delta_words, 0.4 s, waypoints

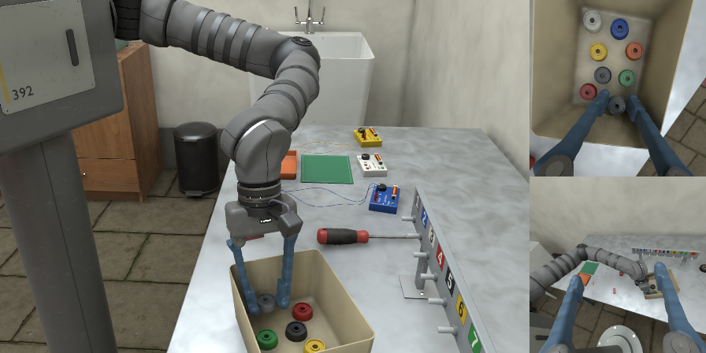R -199 18 605, 80 50 33, 33 9 -94, 124. L -1 510 569, 6 98 -20, -96 0 -28, 31. Camera 558, 0 46 89, 100 1 0

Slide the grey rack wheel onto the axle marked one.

R right 0 L right 4 up 105 away 22 tipnear 2 cw 3 tipright 11 close 30
